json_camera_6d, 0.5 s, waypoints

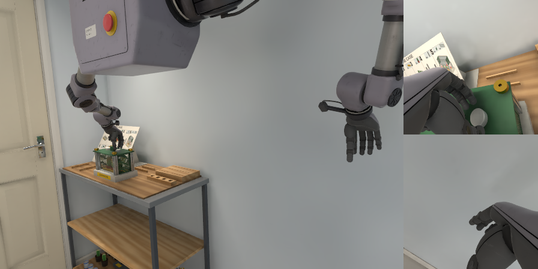R 460 59 767, 4 99 14, 66 -13 74, 96, tips 15 -12 123, 26 105 124, 5 106 125, -16 106 122, -40 102 103. L -486 71 1471, 4 99 14, -19 15 -97, 36, tips 15 -21 124, 23 -72 125, 5 -72 125, -11 -40 66, -27 -38 60. Base. Camera 453, -4 -99 -14
{"right": {"position": [0.460, 0.059, 0.767], "rotation": [-0.750, -0.067, 0.658, 0.660, -0.131, 0.740], "gripper": 0.096, "thumb": [0.015, -0.012, 0.123], "index": [0.026, 0.105, 0.124], "middle": [0.005, 0.106, 0.125], "ring": [-0.016, 0.106, 0.122], "little": [-0.040, 0.102, 0.103]}, "left": {"position": [-0.486, 0.071, 1.471], "rotation": [0.981, -0.007, -0.196, -0.193, 0.146, -0.970], "gripper": 0.036, "thumb": [0.015, -0.021, 0.124], "index": [0.023, -0.072, 0.125], "middle": [0.005, -0.072, 0.125], "ring": [-0.011, -0.040, 0.066], "little": [-0.027, -0.038, 0.060]}, "base": [0.000, 0.000, 0.000]}

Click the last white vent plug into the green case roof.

{"right": {"position": [0.460, 0.059, 0.767], "rotation": [-0.750, -0.067, 0.658, 0.660, -0.131, 0.740], "gripper": 0.096, "thumb": [0.015, -0.012, 0.123], "index": [0.026, 0.105, 0.124], "middle": [0.005, 0.106, 0.125], "ring": [-0.016, 0.106, 0.122], "little": [-0.040, 0.102, 0.103]}, "left": {"position": [-0.483, 0.085, 1.473], "rotation": [0.981, -0.007, -0.196, -0.192, 0.147, -0.970], "gripper": 0.036, "thumb": [0.015, -0.022, 0.124], "index": [0.023, -0.072, 0.125], "middle": [0.005, -0.072, 0.126], "ring": [-0.011, -0.040, 0.066], "little": [-0.027, -0.038, 0.060]}, "base": [0.000, 0.000, 0.000]}
